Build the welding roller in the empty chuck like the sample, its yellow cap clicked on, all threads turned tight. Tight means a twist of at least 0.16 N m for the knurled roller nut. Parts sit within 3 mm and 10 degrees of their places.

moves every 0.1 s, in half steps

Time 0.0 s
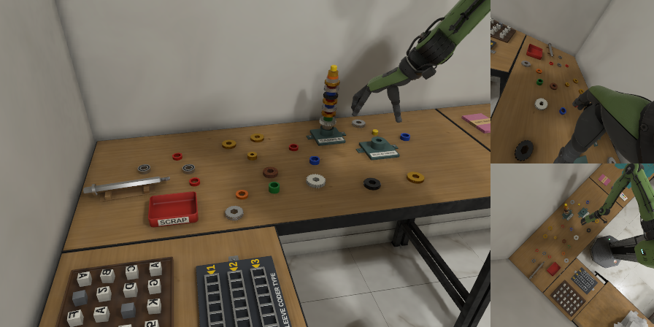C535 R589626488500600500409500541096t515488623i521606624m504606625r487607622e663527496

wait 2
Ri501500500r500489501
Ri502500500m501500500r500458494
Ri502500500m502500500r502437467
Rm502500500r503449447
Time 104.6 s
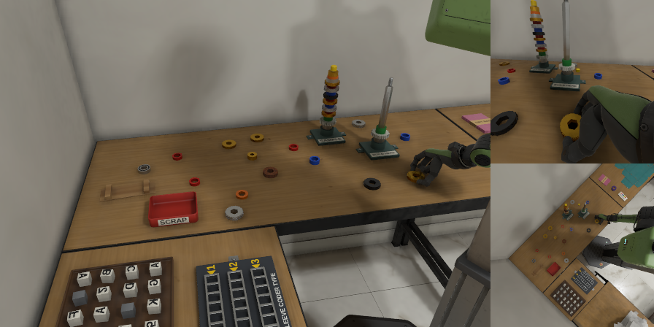C535 R626676483448585501502500600029t515516614i516576613m506544569r490540561e673580418

R501458502500494500500m500500497r500500497
R501458502t501508497i501493497m500500497r500501497
R500468500501496502500m500500497
R500480500
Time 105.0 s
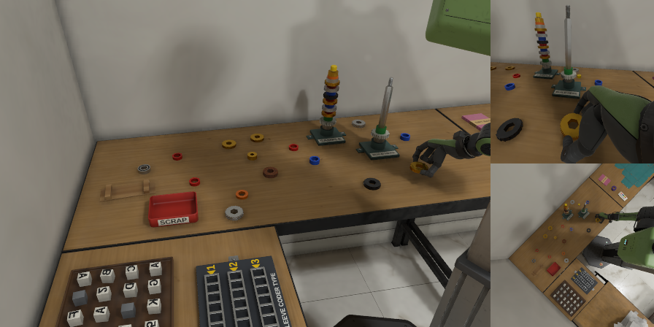C535 R626668483448585499499500600028t516517612i516576612m506544565r490541558e679576417

Ri501493497m500501498r500501498
hold
R499500498
R498496504
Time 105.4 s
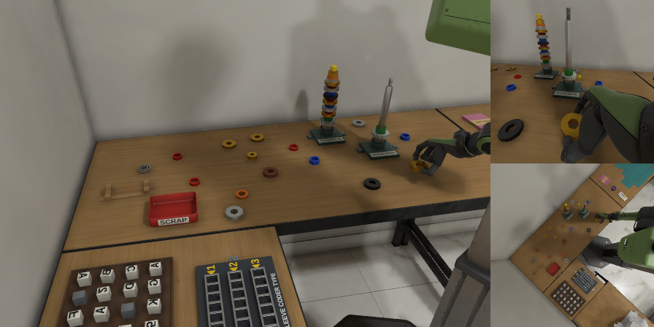C535 R626668483447585499499500600029t516517612i516576611m506545564r490542556e680575417

R492476523496504498500
R485452546493508498500
R480432563492512496500
R479422568492514496500t502508498m500500499r500501500
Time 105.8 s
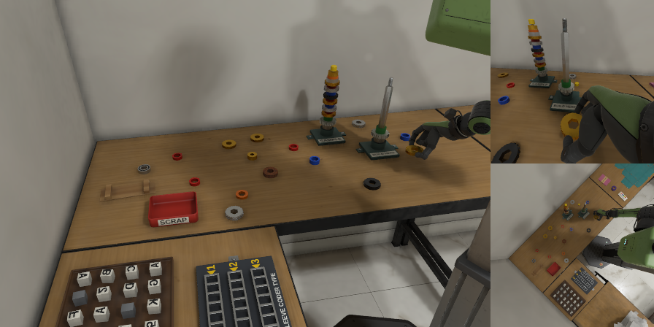C535 R623657494449586499505505600029t516517612i516576611m506545564r490542556e684573423

R481412567492516496500
R484408562495518496500
R488404557496520495500
R489400551498522494500
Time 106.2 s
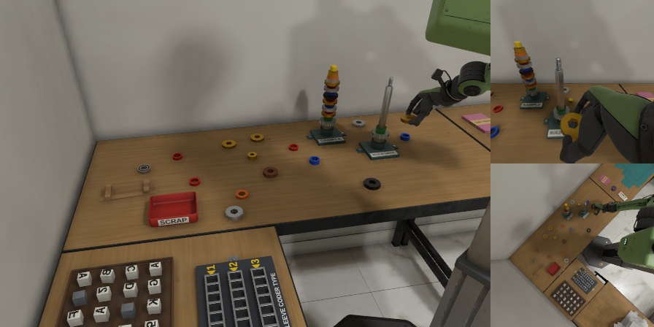C535 R620637506452588502519508598029t517517612i516576611m506545563r490543556e691565436

R493398543501522494500
R495396539504522495500
R490402543508522497500
R481412547512522499500
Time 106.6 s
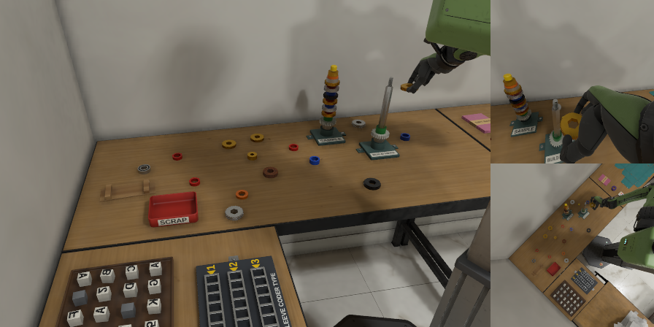C535 R619616516456589513535504594029t517517612i516576611m506545563r490543556e696554453

R468446554512520503500
R458478557510514507500
R457500545506508508500
R466504531504502505500
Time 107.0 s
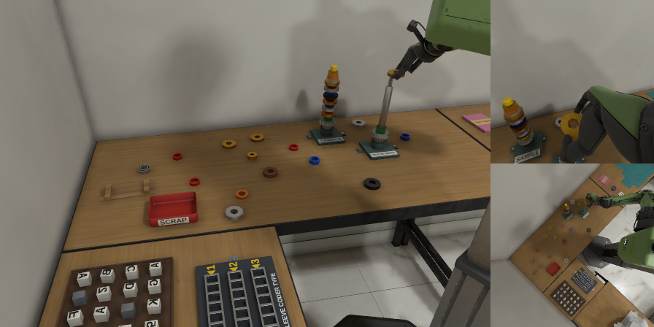C535 R611611525454586522543500590029t517517612i516576611m506545563r490543556e686567453

R482504516502500503500
R494500505
hold
hold
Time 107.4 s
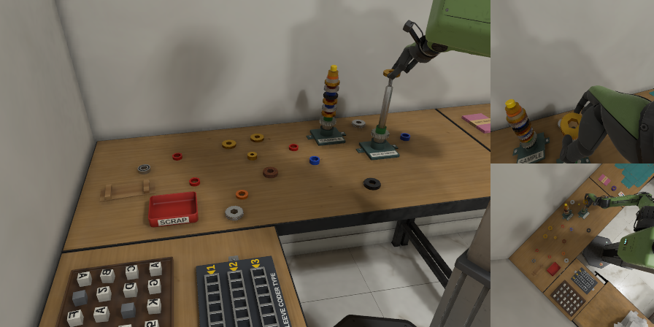C535 R609612528453585523543500590029t517517612i516576611m506545563r490543556e683570452

hold
R500500500
R500506500e500506500
R500516500e500516500
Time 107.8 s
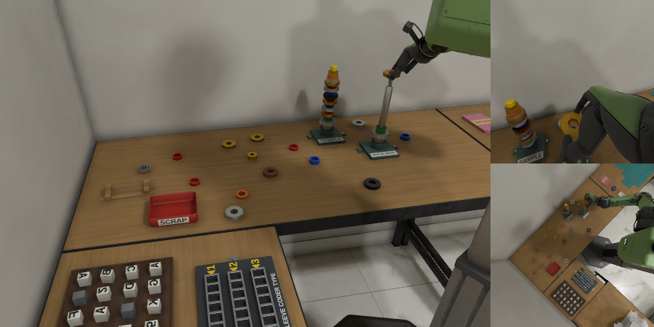C535 R609613528453585523543500590029t517517612i516576611m506545563r490543556e683571452

R499528498e500528500
R499538498e500538500
R500548497e499546498
R500556497e496550495
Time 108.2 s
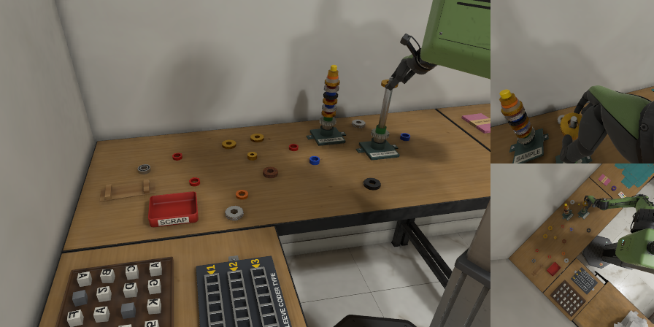C535 R609622528453585522543500590029t517517612i516576611m506545563r490543556e683578452

R499556498e496550495
R500550500e498548497
R500546500e500546500
R499544498t500508498e500544500
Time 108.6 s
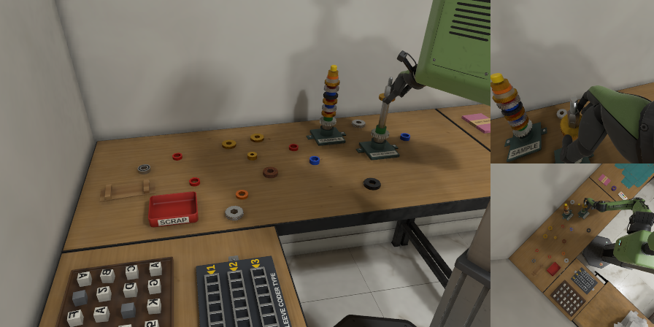C535 R609633528453585522543501590029t517517612i516576611m506545563r490543556e682589452

R499546498e499546498
R499544498e500546500
R499546498e499546498
R499546498e499546498
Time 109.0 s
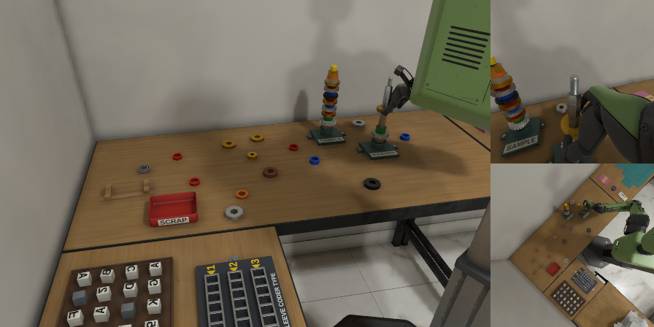C535 R609642528453585522543500590029t517517611i516576611m506545563r490543556e682599452

R500546500e500544500
R500544500e500544500
R499546498e500546500
R499544498e500544500
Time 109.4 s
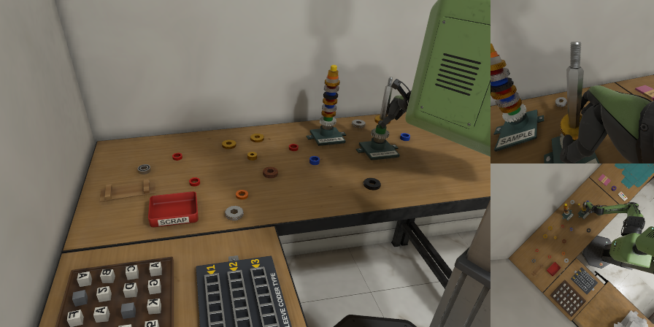C535 R609653528453585522543500590029t517517611i516576611m506545563r490543556e682609452

R500536500e502540503
R500522500e504528505
R499512498
hold
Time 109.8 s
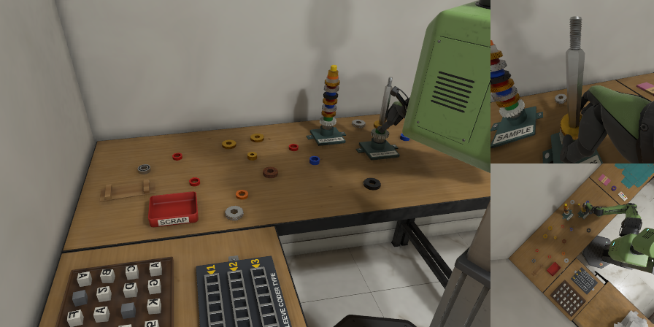C535 R609657527453585523543500590028t517517611i516576611m506545563r490543556e683615452

R500502500
hold
hold
Rt500506498i501494498
Rt500503499i500497499
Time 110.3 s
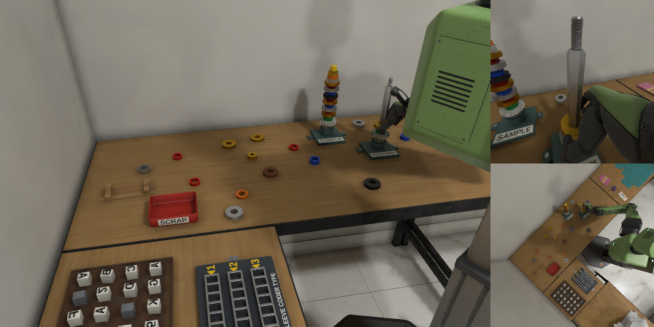C535 R609657527453585523543500590029t517517610i516576610m506545563r490543556e683615452

Rt500500501i500500501
Rt500499503i500502504
R500502500t500498506i500503506
Rt499498505
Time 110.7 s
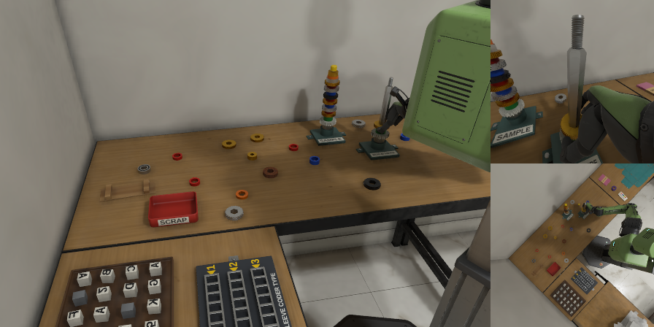C535 R609657527453585523543500590033t517514615i515580615m506545563r490543556e683615452

Rt500499503
Rt500498501i500501501m500499503r500499502
Rt499497499i499502500m500499507r500499505
R514496495i500503500m500498507r500499505
R533492487t499497499i500503500m500500506r500499506
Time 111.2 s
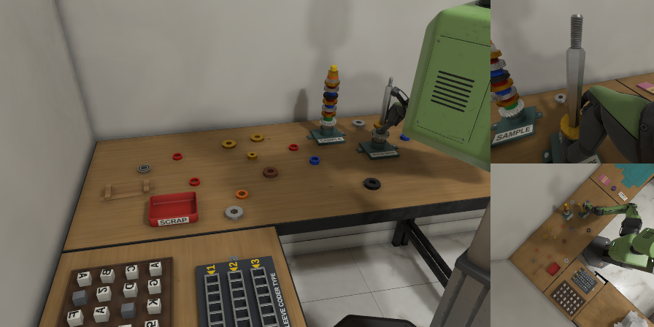C535 R609657527453585523543500590036t516512616i515581617m506544567r490542559e684613453

R548492477497500500500t499498500m500500505r500499505
R552496466493500498500t499500498i500499496m500501504r500499505
R546518448486498495500t500505492i500496492
R534544429481494494500i500496493
